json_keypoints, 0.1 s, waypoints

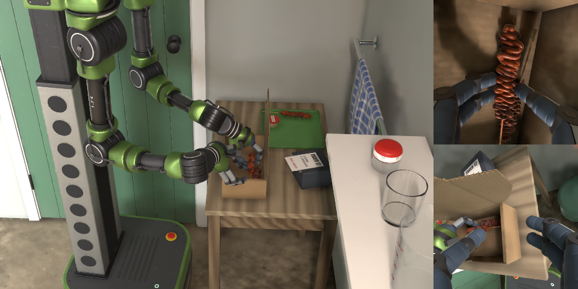R 470 -185 187, 52 45 -72, 10 -87 -48, 50, tips 0 -34 146, 12 33 147, -12 33 147. L 486 37 29, 31 3 -95, 95 10 31, 20, tips 0 19 145, 12 -18 146, -12 -18 146. Base. Camera 608 -1560 1357, -12 78 -61, 99 15 0
{"right": {"points": [407.3, -239.1, 273.5, 466.7, -154.5, 203.3, 473.3, -215.4, 170.1], "thumb": [0.0, -33.7, 145.6], "index": [11.5, 33.0, 146.5], "middle": [-11.5, 33.0, 146.5]}, "left": {"points": [448.8, 33.6, 142.9, 505.2, 39.0, 35.2, 467.0, 35.1, 22.6], "thumb": [0.0, 19.3, 145.2], "index": [11.5, -18.3, 146.1], "middle": [-11.5, -18.2, 146.4]}, "base": [0.0, 0.0, 0.000]}

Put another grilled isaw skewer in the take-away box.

{"right": {"points": [407.9, -238.6, 274.4, 467.5, -154.8, 203.4, 473.6, -215.9, 170.5], "thumb": [0.0, -34.6, 145.9], "index": [11.5, 33.3, 146.2], "middle": [-11.5, 33.3, 146.2]}, "left": {"points": [448.1, 33.7, 143.1, 508.3, 39.7, 36.6, 462.4, 35.0, 21.5], "thumb": [0.0, 23.9, 145.4], "index": [11.5, -22.7, 146.4], "middle": [-11.5, -23.2, 146.6]}, "base": [-0.6, -0.3, 0.000]}
